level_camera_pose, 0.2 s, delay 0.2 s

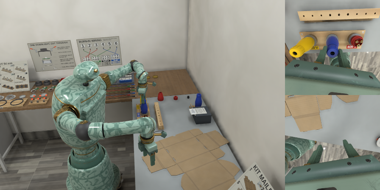R -23 864 867, 1 100 0, 47 0 -88, 66. L -49 903 1504, -1 100 0, -20 0 -98, 35. Base. Camera 1045, -3 49 87, 100 6 0
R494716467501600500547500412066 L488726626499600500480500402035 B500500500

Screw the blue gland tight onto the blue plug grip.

L488726626499600501407499462000
